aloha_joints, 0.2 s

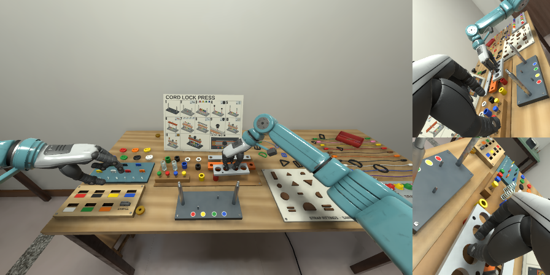R joints 78 24 -56 67 90 -80 -56, 590 -102 67, -1 0 -100, -1 100 0, 0, tips 15 36 124, 16 57 126, 7 44 67. L joints 47 88 -30 121 130 -48 -47, 438 256 204, 16 -34 -93, -38 85 -37, 25, tips 15 -19 124, 15 -75 125, 6 -43 75. Torso joints 210. Base. Head 0 35. Camera 198 0 500, 81 0 -58, 0 -100 0
[0.820, 1.529, -0.516, 2.115, 2.264, -0.841, -0.818, 0.26, 0.015, -0.019, 0.124, 0.015, -0.075, 0.125, 0.006, -0.043, 0.075, 1.358, 0.411, -0.979, 1.175, 1.576, -1.404, -0.977, 0.00, 0.015, 0.036, 0.124, 0.016, 0.057, 0.126, 0.007, 0.044, 0.067, 0.210, 0.000, 0.000, 0.000, -0.001, 0.619]

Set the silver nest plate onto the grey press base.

[0.820, 1.531, -0.516, 2.116, 2.267, -0.839, -0.820, 0.26, 0.015, -0.019, 0.124, 0.015, -0.075, 0.125, 0.006, -0.043, 0.075, 1.381, 0.295, -1.000, 1.119, 1.529, -1.372, -0.921, 0.00, 0.016, 0.048, 0.120, 0.018, 0.044, 0.121, 0.007, 0.044, 0.064, 0.210, 0.000, 0.000, 0.000, -0.002, 0.622]
